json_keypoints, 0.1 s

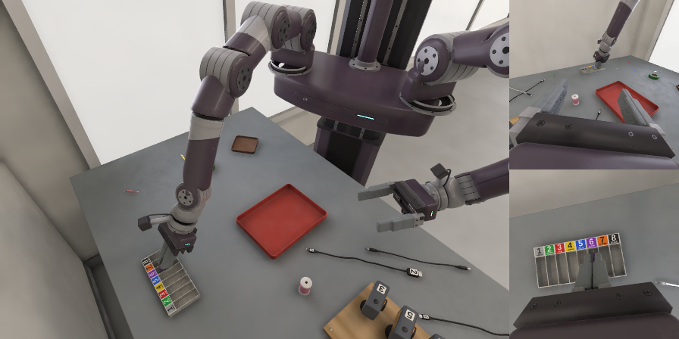R 621 -242 854, 46 -19 -87, -38 -93 1, 6. L 334 166 1022, 61 -77 -18, -79 -59 -16, 94. Base. Camera 833 146 1541, -63 -37 -69, -51 86 1
{"right": {"points": [566.6, -218.3, 958.5, 626.1, -229.6, 854.1, 616.3, -253.7, 854.4]}, "left": {"points": [261.0, 259.1, 1044.3, 288.5, 133.0, 1013.1, 379.1, 199.8, 1031.1]}, "base": [0.0, 0.0, 0.000]}

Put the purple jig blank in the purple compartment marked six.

{"right": {"points": [566.7, -218.3, 957.5, 625.2, -232.4, 853.1, 617.6, -250.9, 853.3]}, "left": {"points": [261.2, 259.1, 1044.1, 288.7, 133.0, 1012.9, 379.3, 199.7, 1031.1]}}
